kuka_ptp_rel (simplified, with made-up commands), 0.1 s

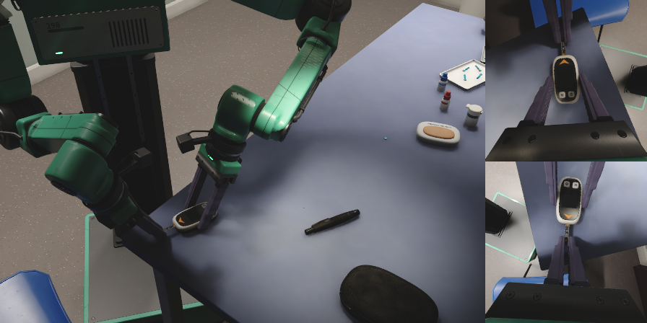R joints 18 -1 -34 100 37 -105 117, 392 47 20, -16 44 -88, 94 34 0, 5. L joints 37 70 -64 113 -100 51 -35, 364 124 16, 15 -41 -90, -94 -34 0, 45. Torso joints 705. Camera 1014 68 706, -74 17 -65, 22 97 -1

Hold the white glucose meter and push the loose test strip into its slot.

R: PTP_REL {A1 0.01, A2 -0.02, A3 -0.05, A4 -0.26, A5 -0.04, A6 0.22, A7 -0.11}
R: GRIP(4.6)
L: GRIP(39.1)
